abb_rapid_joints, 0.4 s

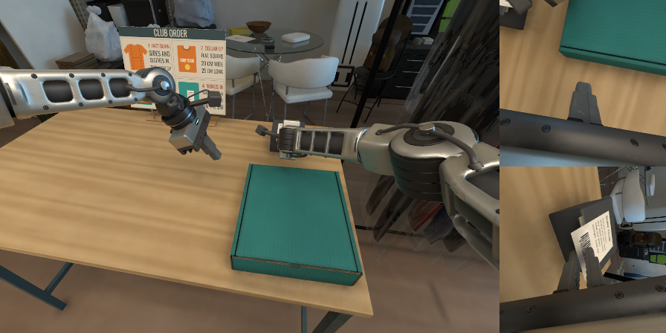R joints 80 6 -118 43 -141 39 0, 732 -128 879, 81 -14 -58, 57 -10 82, 10. L joints 97 31 -108 78 -65 54 117, 555 87 961, 13 -44 -89, -97 13 -21, 0. Torso joints 429. Base. Head 0 42. Camera 123 0 1308, 74 0 -67, 0 -100 0
T_ROB_R: MoveAbsJ [80.2,6.0,-117.5,42.7,-141.0,39.5,0.1], vmax, fine, tool0;
T_ROB_R: g_MoveTo 10.3;
T_ROB_L: MoveAbsJ [97.0,31.4,-108.5,77.7,-64.6,53.7,117.2], vmax, fine, tool0;
T_ROB_L: g_MoveTo 0.0;
Set_torso [428.6];
Set_base [0.0,0.0,0.0];
Set_head [0.1,42.0];

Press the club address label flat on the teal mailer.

T_ROB_R: MoveAbsJ [80.4,5.7,-117.2,41.8,-140.0,39.1,-1.2], vmax, fine, tool0;
T_ROB_R: g_MoveTo 8.8;
T_ROB_L: MoveAbsJ [96.9,31.3,-108.4,77.4,-64.5,53.8,117.0], vmax, fine, tool0;
Set_head [0.1,42.1];
